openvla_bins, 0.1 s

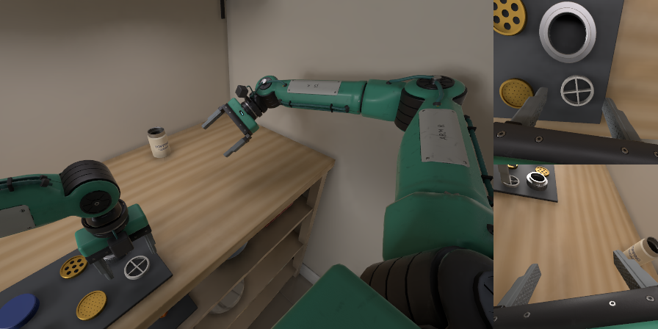R -90 -77 689, -76 64 12, -60 -76 23, 104. L -246 202 487, 0 79 61, 77 -39 50, 79. Base. Camera 505, 0 -79 -61

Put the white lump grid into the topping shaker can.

118 127 138 116 137 145 241 128 128 128 128 128 128 183 128 128 128
